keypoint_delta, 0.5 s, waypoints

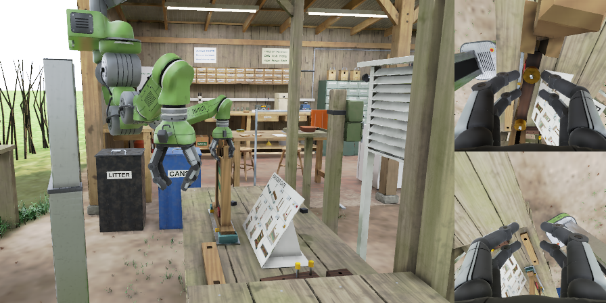R -120 227 837, 1 100 1, -99 1 16, 34, tips 19 -25 147, 18 25 147, -18 24 146, -18 -25 147. L -22 337 1714, 0 100 0, 96 0 27, 33, tips 18 25 146, 18 -25 146, -18 -24 147, -18 24 147. Base. Camera 1364, 0 18 98, 100 -1 0

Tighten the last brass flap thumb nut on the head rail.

R500500500504500499495500501i500500500m500500500r500501500 L508499506484501526517501474i500499500m500500500r500500500 B500500500
